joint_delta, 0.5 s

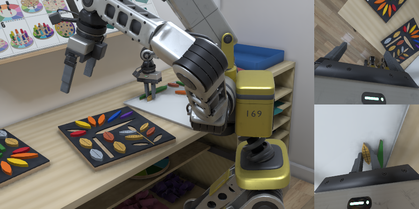R joints 95 80 -100 91 -89 85 -65, 406 -482 24, 0 0 -100, 96 -26 0, 22. L joints 7 131 30 100 -49 89 -156, 365 319 386, 40 -2 -91, -5 -100 0, 110. Torso joints 281. Base. Camera -46 1120 668, 24 -89 -38, -97 -23 -7

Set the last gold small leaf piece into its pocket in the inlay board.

R517500517504503534504491
